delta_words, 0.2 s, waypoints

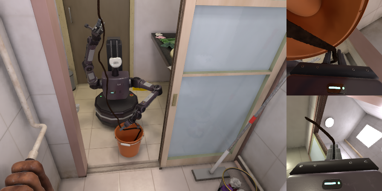R -284 293 1329, 32 -72 -61, -38 49 -78, 4. L -153 1248 1254, -69 70 -15, -28 -45 -85, 19. Camera 1556, 2 56 83, 100 -4 0

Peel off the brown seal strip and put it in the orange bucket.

R right 0 tipaway 0 close 3 L left 1 up 1 near 2 tipaway 0 open 24
